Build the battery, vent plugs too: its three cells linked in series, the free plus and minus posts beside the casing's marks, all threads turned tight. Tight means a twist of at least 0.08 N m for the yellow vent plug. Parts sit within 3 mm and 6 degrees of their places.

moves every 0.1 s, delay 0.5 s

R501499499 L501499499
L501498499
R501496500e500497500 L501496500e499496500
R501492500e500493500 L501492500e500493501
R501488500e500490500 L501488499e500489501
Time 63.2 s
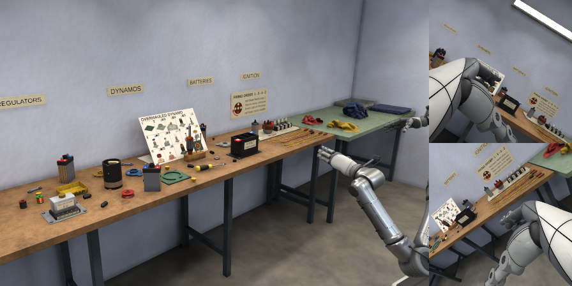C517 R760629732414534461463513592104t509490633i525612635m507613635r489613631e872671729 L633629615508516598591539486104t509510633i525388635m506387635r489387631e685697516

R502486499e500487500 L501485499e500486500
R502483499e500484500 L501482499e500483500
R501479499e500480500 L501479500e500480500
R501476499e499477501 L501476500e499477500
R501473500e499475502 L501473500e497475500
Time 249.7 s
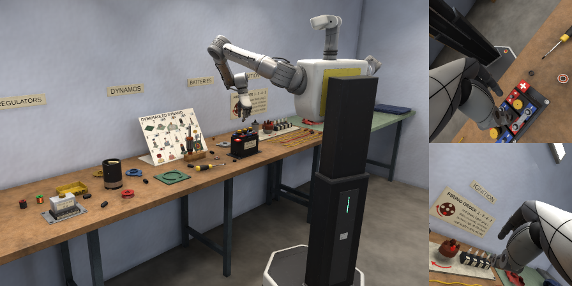C517 R647611820477572566477430568018t515526634i516575635m507546579r489543571e735544783 L539622767487593535454463580019t515474634i516424635m507452578r489457571e504517711

L502490495516477486500
L502493496512483489500
L501495497508489492500
L501497498505495496500
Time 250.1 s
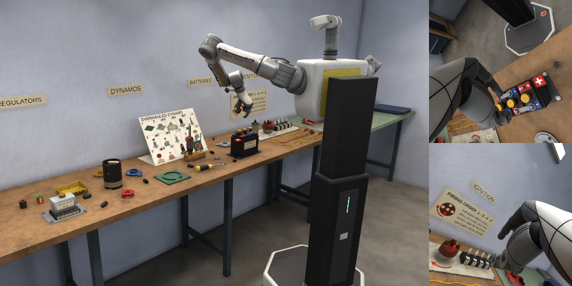C517 R647611820477572566477430568018t515526634i516575635m507546579r489543571e735544784 L540616766482585550417460538019t515474634i516424635m507453580r489457571e493516692

hold
hold
L500500499500500500500
hold
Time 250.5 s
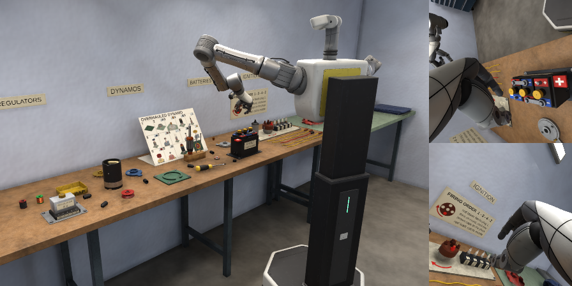C517 R647611820477572566477430568018t515526634i516575635m507546579r489543571e735544784 L540612764478576561404473499019t515474634i516424635m507453580r489457571e488517677

hold
hold
L501499499
hold
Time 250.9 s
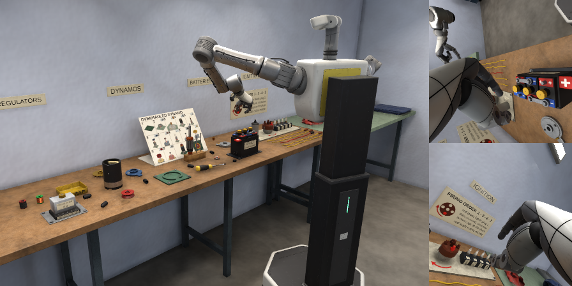C517 R647611820477572566477430568018t515526634i516575635m507546579r489543571e735544784 L540611764478574563403476494019t515474634i516424635m507453580r489457571e487518675

hold
hold
hold
hold
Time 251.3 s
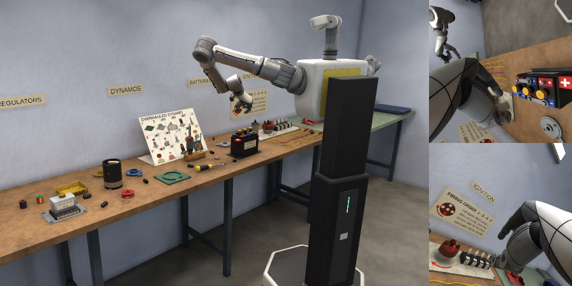C517 R647611820477572566477430568018t515526634i516575635m507546579r489543571e735544784 L540611764478574563403477493019t515474634i516424635m507453580r489457571e487518675

hold
hold
hold
hold
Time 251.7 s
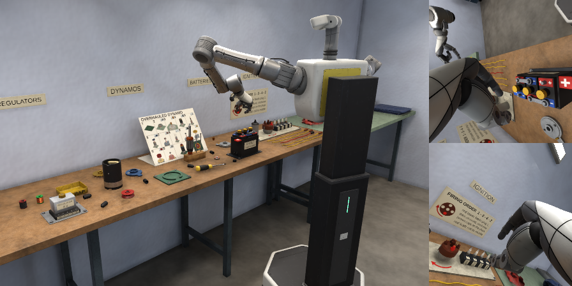C517 R647611820477572566477430568018t515526634i516575635m507546579r489543571e735544784 L540611764478574563403477494019t515474634i516424635m507453580r489457571e487518675

done
